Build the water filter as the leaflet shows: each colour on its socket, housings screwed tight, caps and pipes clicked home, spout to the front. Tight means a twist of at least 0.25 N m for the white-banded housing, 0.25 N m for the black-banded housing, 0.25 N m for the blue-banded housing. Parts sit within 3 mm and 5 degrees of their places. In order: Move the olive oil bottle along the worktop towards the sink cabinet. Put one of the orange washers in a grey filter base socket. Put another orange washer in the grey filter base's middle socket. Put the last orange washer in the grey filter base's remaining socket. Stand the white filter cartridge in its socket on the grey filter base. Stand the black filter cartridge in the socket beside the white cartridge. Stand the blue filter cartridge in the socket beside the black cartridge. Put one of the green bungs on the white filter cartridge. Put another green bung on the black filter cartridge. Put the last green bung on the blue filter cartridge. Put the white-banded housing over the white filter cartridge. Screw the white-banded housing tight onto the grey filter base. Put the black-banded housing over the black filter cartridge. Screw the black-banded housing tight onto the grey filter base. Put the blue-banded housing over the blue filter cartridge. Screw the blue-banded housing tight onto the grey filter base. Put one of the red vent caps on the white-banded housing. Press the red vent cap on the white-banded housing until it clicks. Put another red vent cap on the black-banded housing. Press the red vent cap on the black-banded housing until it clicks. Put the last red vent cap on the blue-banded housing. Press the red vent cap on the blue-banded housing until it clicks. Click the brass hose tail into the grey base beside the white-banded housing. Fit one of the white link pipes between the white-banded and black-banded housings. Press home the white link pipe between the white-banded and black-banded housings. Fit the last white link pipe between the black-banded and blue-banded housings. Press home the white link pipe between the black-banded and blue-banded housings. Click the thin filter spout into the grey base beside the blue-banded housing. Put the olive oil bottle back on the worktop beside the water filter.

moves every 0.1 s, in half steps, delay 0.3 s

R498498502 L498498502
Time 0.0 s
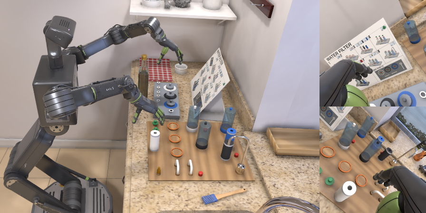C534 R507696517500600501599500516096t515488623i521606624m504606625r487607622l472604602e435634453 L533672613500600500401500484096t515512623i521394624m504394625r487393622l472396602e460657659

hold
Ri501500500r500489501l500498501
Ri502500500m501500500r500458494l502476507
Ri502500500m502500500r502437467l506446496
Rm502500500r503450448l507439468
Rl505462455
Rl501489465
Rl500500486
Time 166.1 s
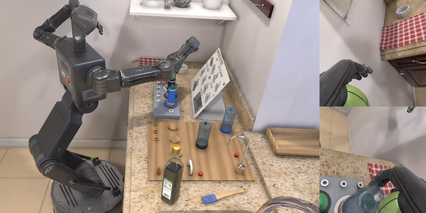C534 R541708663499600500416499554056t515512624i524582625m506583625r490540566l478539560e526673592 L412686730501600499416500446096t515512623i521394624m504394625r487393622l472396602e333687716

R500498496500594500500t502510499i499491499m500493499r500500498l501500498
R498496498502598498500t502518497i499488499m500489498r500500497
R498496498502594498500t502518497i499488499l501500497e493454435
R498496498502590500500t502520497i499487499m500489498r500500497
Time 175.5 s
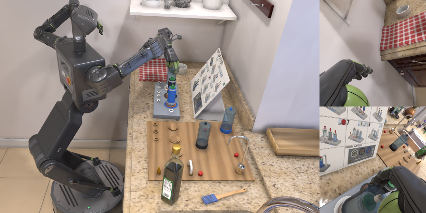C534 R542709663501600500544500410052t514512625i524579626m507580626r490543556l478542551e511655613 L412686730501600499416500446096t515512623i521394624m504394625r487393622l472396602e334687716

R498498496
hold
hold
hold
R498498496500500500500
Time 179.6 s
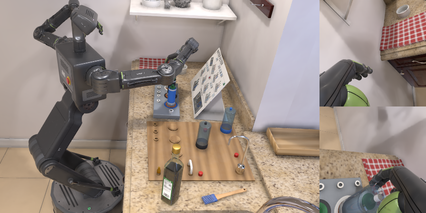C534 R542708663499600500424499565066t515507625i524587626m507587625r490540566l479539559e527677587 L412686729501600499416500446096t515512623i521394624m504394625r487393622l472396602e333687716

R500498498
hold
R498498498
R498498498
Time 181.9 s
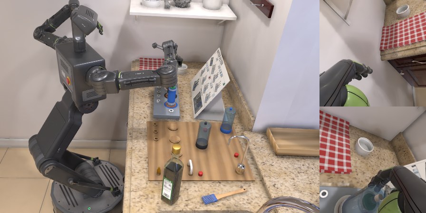C534 R542709664500600500566500575052t515513624i525579625m507580625r490540561l479539555e527664569 L412686730501600499416500446096t515512623i521394624m504394625r487393622l472396602e333687716

R498494498500600498500
R498494498500600498500r499501499l500501499e472482592
R498494496500602500500e460466592
R498494496500602500500e452464589
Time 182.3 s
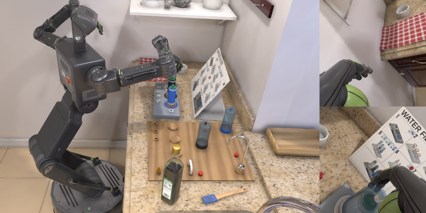C534 R542709664499600501600501508052t514512624i525579625m507579625r490541558l479540552e525661586 L412686730501600499416500446096t515512623i521394624m504394625r487393622l472396602e334687716

R498492496500600500500t503521497r500501499l500501499e448476587
R498492496500588498500e454490575
R498492496500570498500e463502560
R498492498500540500500e478506536
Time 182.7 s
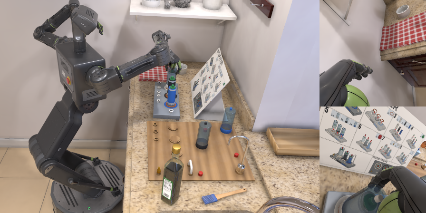C534 R542709664499600501577501436052t514512624i525579625m507580625r490541557l478541552e515655605 L412686730501600499416500446096t515512623i521394624m504394625r487393622l472396602e333687716

R498492498500514500500
hold
hold
R498492498500500498500t502518498i498491499m499489498r500501500
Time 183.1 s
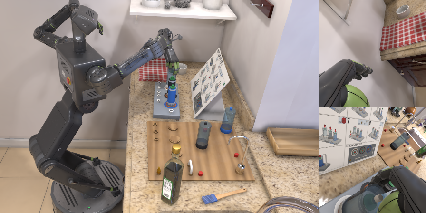C534 R542709664499600501543501410052t515513624i525579625m507580625r490542556l478542551e511655613 L412686729501600499416500446096t515512623i521394624m504394625r487393622l472396602e333687716

R500492498500502498500t501507500i499496500m500495500
R500492498500502500500t500499500i500501500m500501500r500499500
R498492496500498500500t500497500i501502500m501502500r500499500
R498494496500476500500t500495500i500504500m500504499
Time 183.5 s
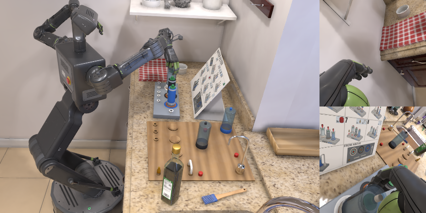C534 R542709664500600501542501409052t515512624i524579625m506580626r490543556l478542551e510655613 L412686729501600499416500446096t515512623i521394624m504394625r487393622l472396602e333687716

R500498496500452500500t500494500i500507500m500506499r500500503l500499503
R500500496500428500500t500497500r500499504
R500500496500410500500i499503500m500502500r500497504l501498506e521466434
R498500496500404500500r500499506l500499503
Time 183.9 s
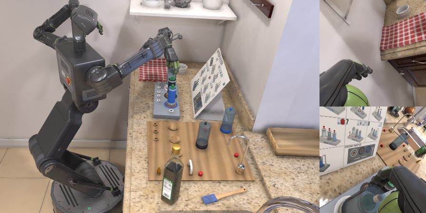C534 R542708664500600501553501415060t514508625i525583626m507584626r490542556l478542551e512653610 L412686730501600499416500446096t515512623i521394624m504394625r487393622l472396602e333687716

R498498496500404500500l500500503
R498498498500404502500l500500502e525492416
R498500498500406502500r500500502
R498500498502404500500
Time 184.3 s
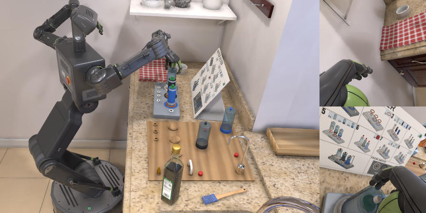C534 R542709664500600501594500467066t514506625i524587626m507587625r490540563l478540556e518648593 L412686729501600499416500446096t515512623i521394624m504394625r487393622l472396602e334687716

R498500498502404500500r500500501l501500501e523526418
R498498496500404500500
R498498496500406500500
R500500496502410500500l500499501e513536455
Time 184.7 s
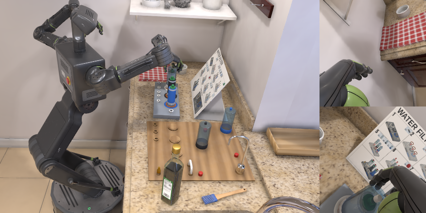C534 R542709664500600501592500538066t514506625i524587626m507587625r490540566l478540558e523650575 L412686729501600499416500446096t515512623i521394624m504394625r487393622l472396602e334687716

R502500498502416500500
R502498498500420500500e515554490
R500500498500420500500e519578506
R500500498500416500500e517590526
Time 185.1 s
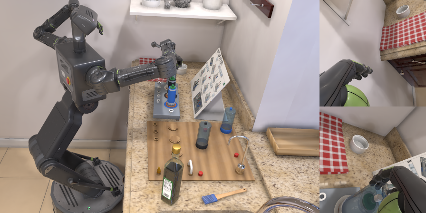C534 R541709663500600501546499589066t514506625i524587626m507587625r490540566l479539559e526658565 L412686729501600499416500446096t515512623i521394624m504394625r487393622l472396602e333687716

R500500496500410500500
R500500496500410500500
R498498498500422500500
R496498498500442500500
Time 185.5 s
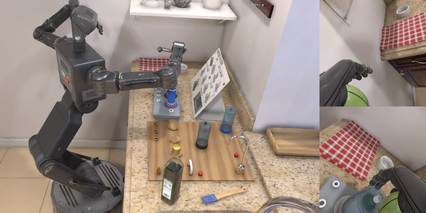C534 R542709664500600501486499599066t514506625i524587626m507587625r490540566l478539560e529675570 L412686729501600499416500446096t515512623i521394624m504394625r487393622l472396602e333687716

R498498498500470498500
R500498496
R501498494500500500500
hold
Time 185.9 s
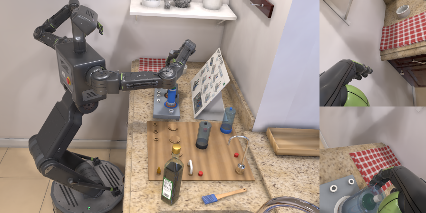C534 R541709664499600501439499579066t514506625i523587626m507587625r490540566l478539560e528677581 L412686730501600499416500446096t515512623i521394624m504394625r487393622l472396602e334687716

Rt501504500i500496500m500495500
R500498498500502500500
R502500496500504500500t500504500i500496500m500495500
R503498494500504500500t500504500i500496500m500495500
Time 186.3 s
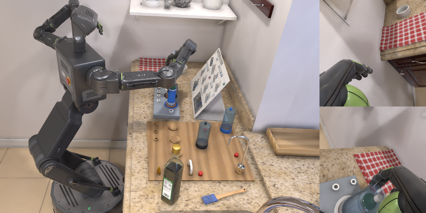C534 R542709663500600501438499578066t514506625i523587626m507587625r490540566l478539560e528677581 L412686729501600499416500446096t515512623i521394624m504394625r487393622l472396602e334687716

R501498494500512500500t500504500i500495500m500498500
R500498496500536500500t500504500i500501500m499500500
R500498496500558500500t500501500i500499500m500498500
R500498496500576498500t501509499i499496499m500494498r500500498l500500498e501478436
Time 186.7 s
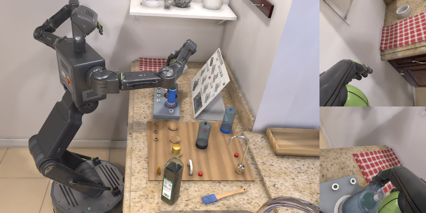C534 R542709663499600501440499580056t515511625i524582626m507582626r490540566l478539560e529677579 L412686730501600499416500446096t515512623i521394624m504394625r487393622l472396602e334687716

R498498496500588498500t502516498i499490499m500490498r500500497l501500497e497458439
R498498496502590500500t502519497i499489499m499489498r500500497
R498496496502588500500t502520497i499488499m499487498r500500497l501501497
R500496498500580500500r500500497
